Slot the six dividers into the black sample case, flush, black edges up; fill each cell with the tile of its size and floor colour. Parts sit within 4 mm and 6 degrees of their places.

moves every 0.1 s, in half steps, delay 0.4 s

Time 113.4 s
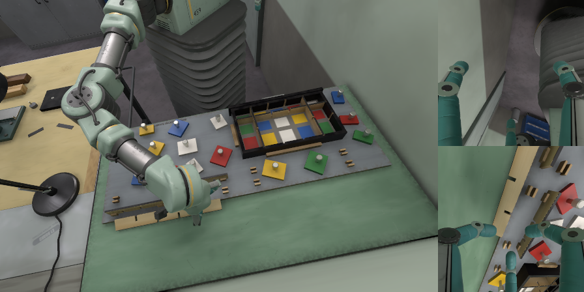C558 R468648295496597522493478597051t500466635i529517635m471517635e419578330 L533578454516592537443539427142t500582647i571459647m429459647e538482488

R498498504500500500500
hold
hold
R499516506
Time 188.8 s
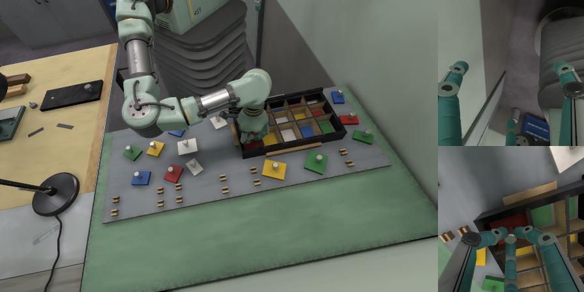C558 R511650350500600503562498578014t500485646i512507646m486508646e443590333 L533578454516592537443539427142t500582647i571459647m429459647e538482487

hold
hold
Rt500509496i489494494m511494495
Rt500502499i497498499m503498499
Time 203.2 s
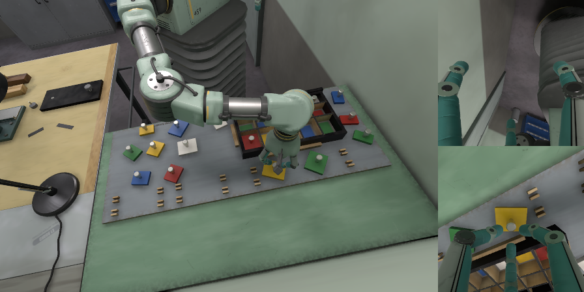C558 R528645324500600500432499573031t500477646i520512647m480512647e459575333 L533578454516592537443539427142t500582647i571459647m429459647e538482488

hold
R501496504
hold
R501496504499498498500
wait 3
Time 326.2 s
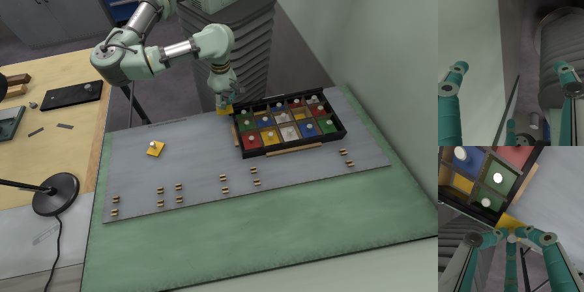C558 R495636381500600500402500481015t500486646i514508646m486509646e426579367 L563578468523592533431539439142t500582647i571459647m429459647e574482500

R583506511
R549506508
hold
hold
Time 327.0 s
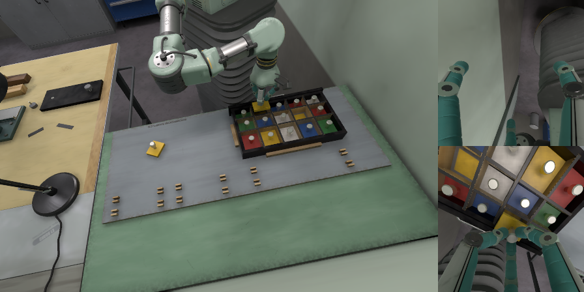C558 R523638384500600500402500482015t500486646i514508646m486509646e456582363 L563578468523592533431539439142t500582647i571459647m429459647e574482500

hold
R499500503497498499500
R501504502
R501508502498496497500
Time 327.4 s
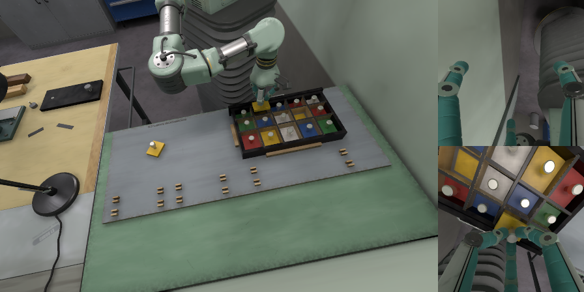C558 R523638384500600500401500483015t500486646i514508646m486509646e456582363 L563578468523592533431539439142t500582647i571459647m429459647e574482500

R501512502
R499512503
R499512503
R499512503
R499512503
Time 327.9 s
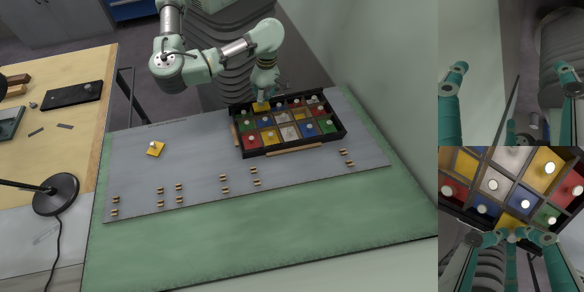C558 R524639384501600499402501482015t500486646i514508646m486509646e456583363 L563578468523592533431539439142t500582647i571459647m429459647e574482500

R499512503
R499512503
R499512503
R499512503
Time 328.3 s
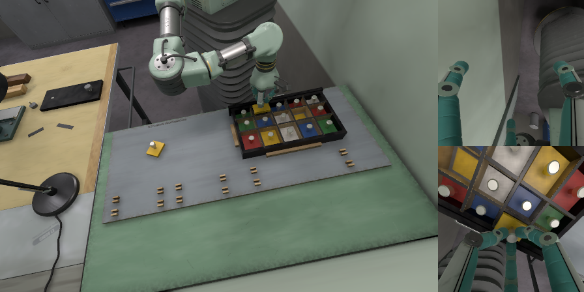C558 R524641384502600499402501481015t500486646i514508646m486509646e456585363 L563578468523592533431539439142t500582647i571459647m429459647e574482500

R499512503
R499512503
R499512503
R499512503
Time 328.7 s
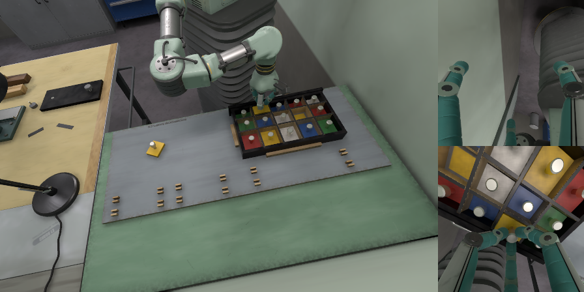C558 R524644384502600499402501481015t500486646i514508646m486509646e456586364 L563578468523592533431539439142t500582647i571459647m429459647e574482500

R499512503
R499512503
R499510503
R499508503
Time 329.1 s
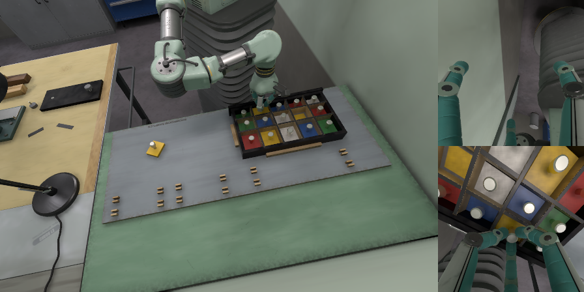C558 R523646384502600499402501481015t500486646i514508646m486509646e455588364 L563578468523592533431539439142t500582647i571459647m429459647e574482500

hold
hold
Rt500509496i487491492m512492493
hold
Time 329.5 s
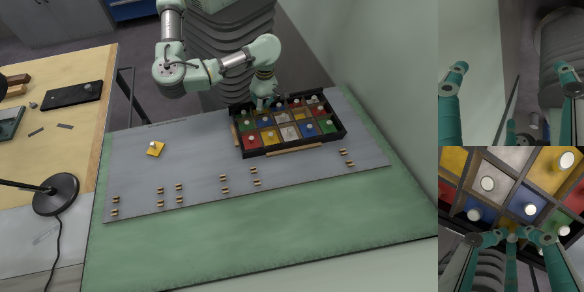C558 R523649384502600499402501481015t500486646i514508646m486509646e455589364 L563578468523592533431539439142t500582647i571459647m429459647e574482500

hold
Rt500505498i493496497m506496497
Rt500501500i500501500m500501500
Rt500499500i501501500m499501500
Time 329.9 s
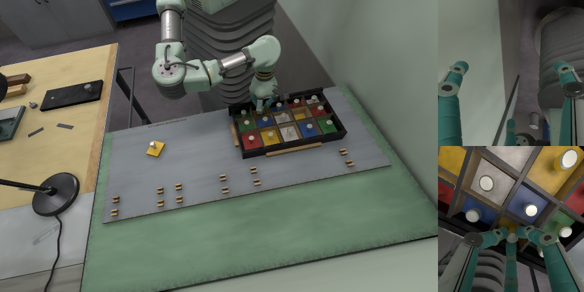C558 R523649384502600499402501481015t500486646i514508646m486508646e455589364 L563578468523592533431539439142t500582647i571459647m429459647e574482500

Rt500498500i502501500m498502500
Rt500496500i503501500m497502500
Rt500496500i503502500m497502500
Rt500496500i502501500m499501500
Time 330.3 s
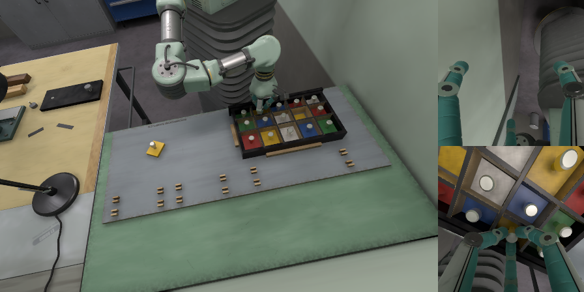C558 R523649384502600499402501481017t500485647i515509647m485509646e455589364 L563578468523592533431539439142t500582647i571459647m429459647e574482500

Rt500497499
hold
hold
R494488499
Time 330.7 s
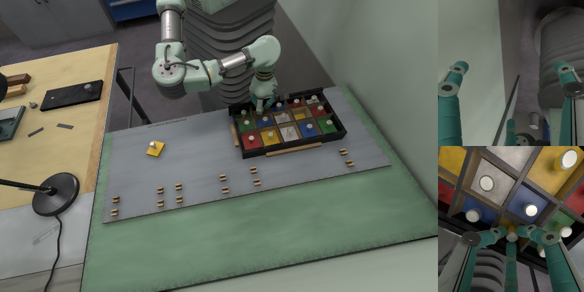C558 R523649384502600499402501481024t500481647i517511647m482511646e455589364 L563578468523592533431539439142t500582647i571459647m429459647e574482500

R485466496
R459454490t500498500i502501500m498501500
R424458477
R392472470i502501500m498501500
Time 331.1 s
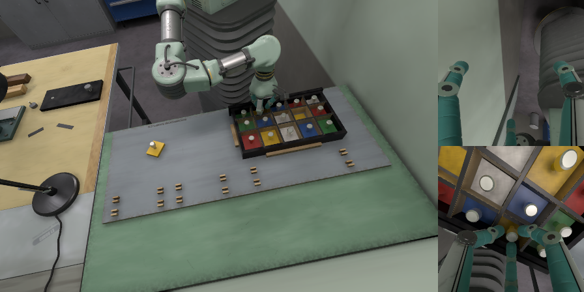C558 R523649384502600499402501481026t500479646i518511647m482511646e455589364 L563578468523592533431539439142t500582647i571459647m429459647e574482500

R375484462
R369492461501500502500
R371496460
R371496460
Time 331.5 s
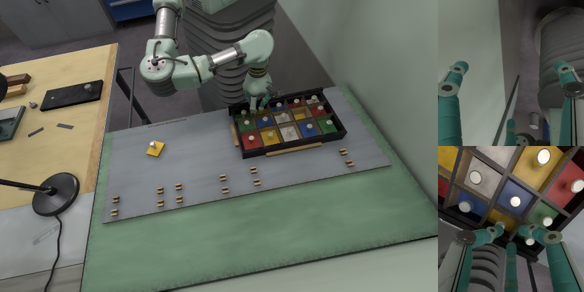C558 R513643380502600499402502481030t500477646i519512647m481512646e444584364 L563578468523592533431539439142t500582647i571459647m429459647e574482500

R370496463
R369496461
R369496461
R369498461499500503500
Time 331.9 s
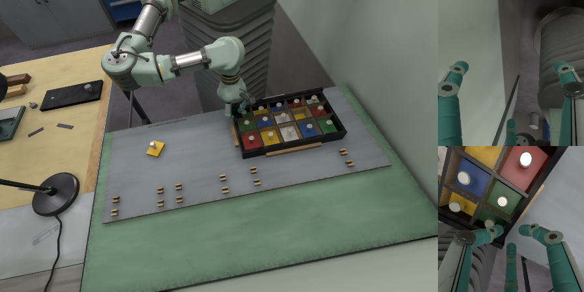C558 R491642374502600500402501481030t500477646i520512647m480512646e420579369 L563578468523592533431539439142t500582647i571459647m429459647e574482500

R369496461
R369496461
R371496460
R368496460
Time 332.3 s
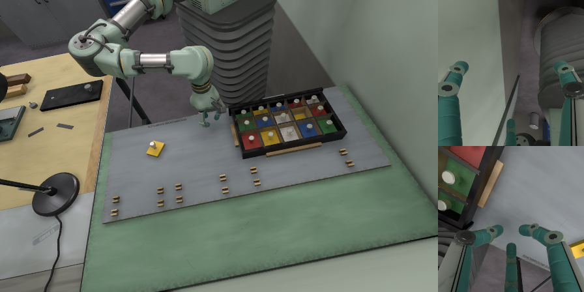C558 R469642367501600500402501481030t500477646i520512647m480512646e400572380 L563578468523592533431539439142t500582647i571459647m429459647e574482500

R368496460
R371498460500498500500
R375500462
R391506468
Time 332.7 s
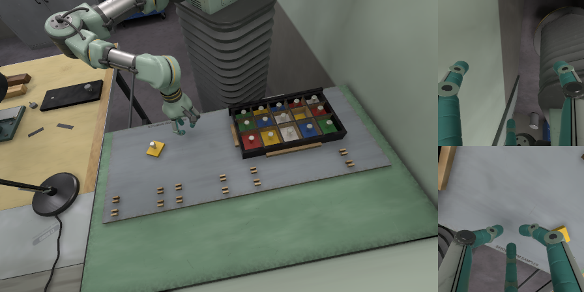C558 R447642360501600500402500481030t500477646i520512647m480512646e386565392 L563578468523592533431539439142t500582647i571459647m429459647e574482500

R415514476499500503500
R447516486
R474510494
hold
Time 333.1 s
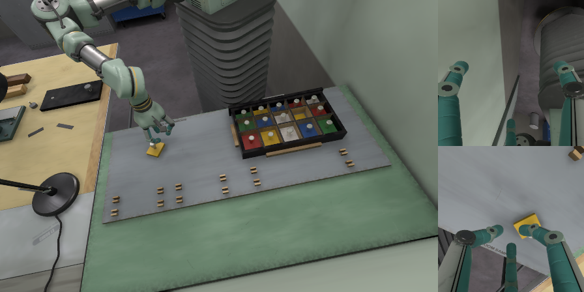C558 R426643353501600500402501480030t500477646i520512647m480512646e379559401 L563578468523592533431539439142t500582647i571459647m429459647e574482500

hold
R499498503
hold
R499500503
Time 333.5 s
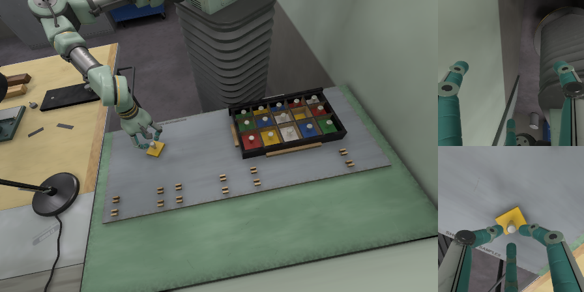C558 R419645351500600500402500480030t500477646i520512647m480512646e379558402 L563578468523592533431539439142t500582647i571459647m429459647e574482500

R502512503
R502524503
R503532505
R501532504t500503500i496497499m503498500
R501522504t500504500i495497499m503497500
R499514503t500504500i496497500m503497500
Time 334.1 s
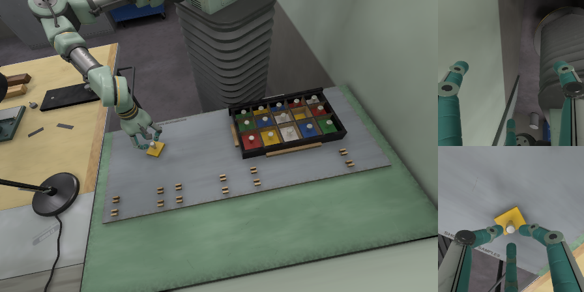C558 R419646351500600500402500480030t500477646i520512647m480512646e379559401 L563578468523592533431539439142t500582647i571459647m429459647e574482500

Rt500504500i496498500m504497500
Rt500504500i497498500m504498500
Rt500504500i496497500m504498500
Rt500502500i500499500m504498500
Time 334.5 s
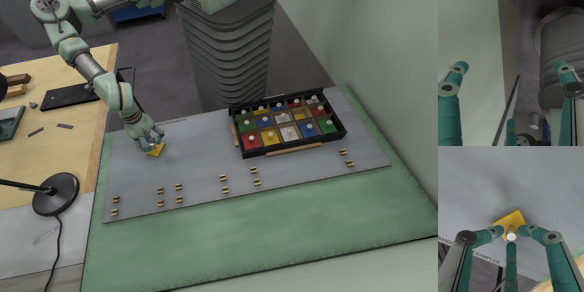C558 R419652351500600500402500480024t500480646i517510646m482510646e380560400 L563578468523592533431539439142t500582647i571459647m429459647e574482500

Rt500503498i494497497m505497497
R499494503t500508496i488493493m511494493
R499472503t500512494i483491490m516491490e495502506
R504446502
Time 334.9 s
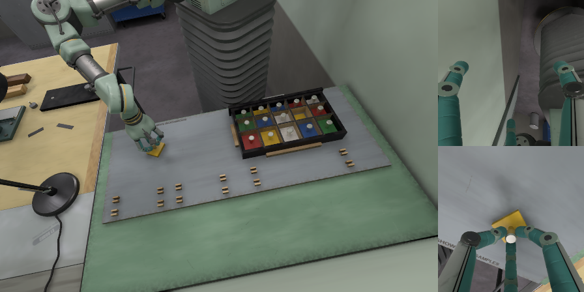C558 R419652351500600500402500480017t500484647i514508647m486508647e380560400 L563578468523592533431539439142t500582647i571459647m429459647e574482500

R519418506499506498500m514492492
R540406512499512498500
R576422518500518500500i485491491
R609452524500524500500
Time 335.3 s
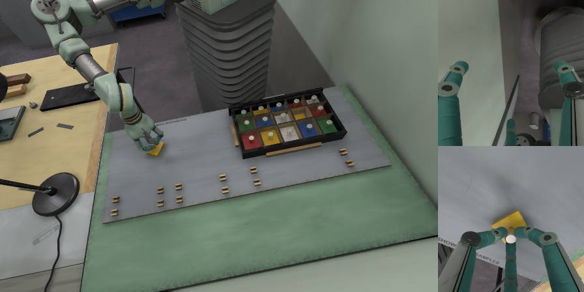C558 R419649351500600500402500480015t500485646i513508646m487507646e379560401 L563578468523592533431539439142t500582647i571459647m429459647e574482500

R633478527500528500500
R642490526500530500500
R643494528500530500500
R642496531500528500500
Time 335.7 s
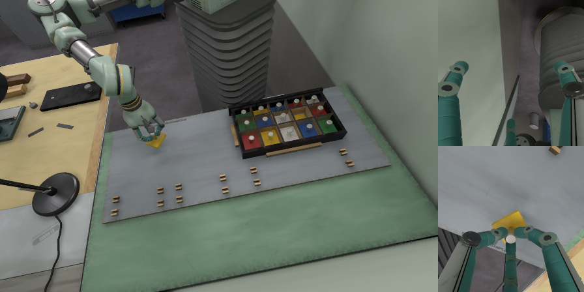C558 R430637354500600500401500489014t500485646i513507646m487507646e380559400 L563578468523592533431539439142t500582647i571459647m429459647e574482500

R642496531500528500500
R642496531500530500500
R642498531500530500500
R642498531500530500500e621542429
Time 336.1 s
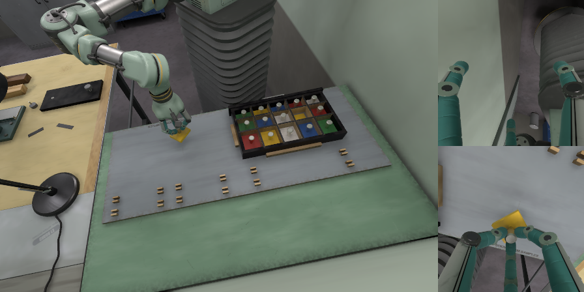C558 R453636357500600500400500506014t500485646i513507646m487507646e391567387 L563578468523592533431539439142t500582647i571459647m429459647e574482500

R644496529499528498500e628538436
R644496529499528498500e636530443
R644496532499528498500e642532453
R644496532500530500500
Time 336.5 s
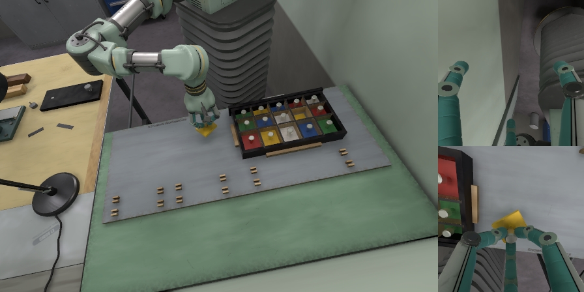C558 R477636362500600500403500523014t500485646i513507646m487507646e409575374 L563578468523592533431539439142t500582647i571459647m429459647e574482500

R642498531500530500500
R642496531499530498500
R642496531499528498500
R642496531499528498500
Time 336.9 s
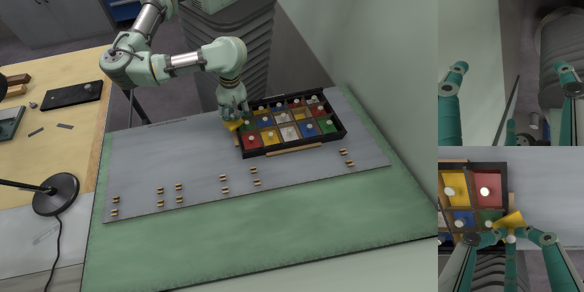C558 R502636366500600500408500539014t500485646i513507646m487507646e432580365 L563578468523592533431539439142t500582647i571459647m429459647e574482500

R642496531500528500500
R642496531500530500500
R640498530499530498500
R632502530499528498500e632494533
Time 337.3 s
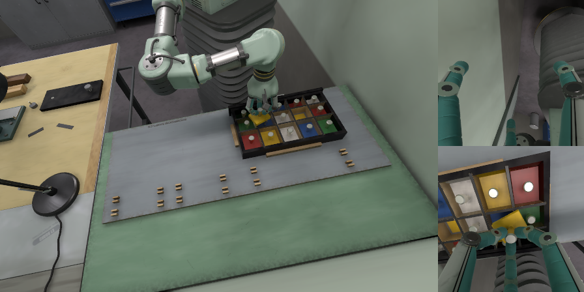C558 R526636370500600500416500554014t500485646i513507646m487507646e456584363 L563578468523592533431539439142t500582647i571459647m429459647e574482500

R609506524499528498500e610494533
R580510518499524498500e581502529
R544508511499518498500
R519504506
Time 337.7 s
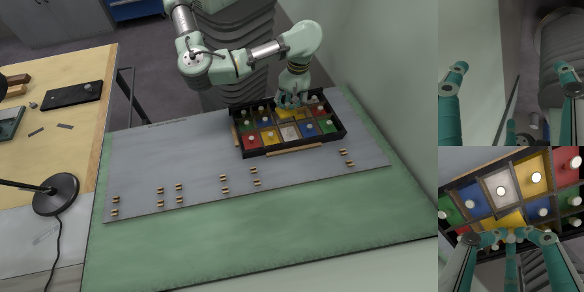C558 R549636375500600500426500568014t500485646i513507646m487507646e480584367 L563578468523592533431539439142t500582647i571459647m429459647e573482500

hold
hold
hold
hold
